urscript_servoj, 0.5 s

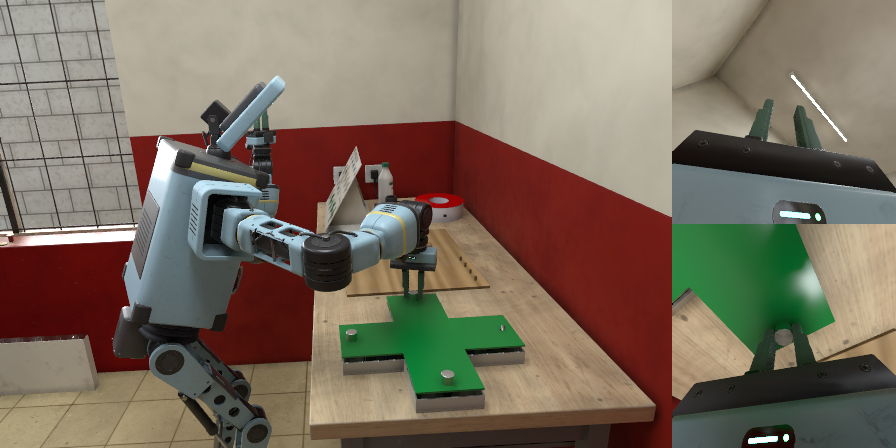R joints 99 77 -74 104 -92 93 160, 441 -461 65, -1 0 -100, -73 68 0, 24. L joints 54 -10 25 137 -59 23 133, 345 346 478, 7 4 100, -87 -49 8, 30. Torso joints 438. Base. Camera -221 -1382 635, 42 85 -32, 89 -45 -5
servoj([1.7358, 1.3485, -1.2976, 1.8186, -1.6098, 1.6313, 2.7840]) # right
rq_move(200) # right
servoj([0.9401, -0.1712, 0.4324, 2.3988, -1.0337, 0.3978, 2.3250]) # left
rq_move(185) # left
set_torso([0.438])
set_base([0.000, 0.000, 0.0000])

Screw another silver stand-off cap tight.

servoj([1.7209, 1.3487, -1.2828, 1.8218, -1.6153, 1.6320, 2.4156]) # right
rq_move(165) # right
